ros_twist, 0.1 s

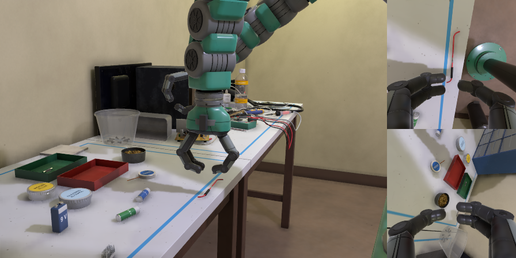R 692 -184 160, 48 57 -66, 43 51 75, 17, tips 0 -18 130, 12 16 131, -12 16 131. L 497 -37 48, 1 0 -100, -98 -21 -1, 19, tips 0 19 129, 12 -18 130, -12 -18 130. Camera 129 633 312, 50 -84 -22, -86 -52 1

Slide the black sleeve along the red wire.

right_twist: {linear: {x: 0.000, y: 0.000, z: 0.000}, angular: {x: 0.00, y: 0.00, z: 0.00}}
right_gripper: {position: 0.018}
right_thumb: {thumb_x: 0.000, thumb_y: 0.000, thumb_z: 0.000}
right_index: {index_x: 0.000, index_y: 0.000, index_z: 0.000}
right_middle: {middle_x: 0.000, middle_y: 0.000, middle_z: 0.000}
left_twist: {linear: {x: 0.004, y: 0.002, z: -0.035}, angular: {x: 0.00, y: 0.00, z: 0.00}}
left_gripper: {position: 0.019}
left_thumb: {thumb_x: 0.000, thumb_y: 0.000, thumb_z: 0.000}
left_index: {index_x: 0.000, index_y: 0.000, index_z: 0.000}
left_middle: {middle_x: 0.000, middle_y: 0.000, middle_z: 0.000}
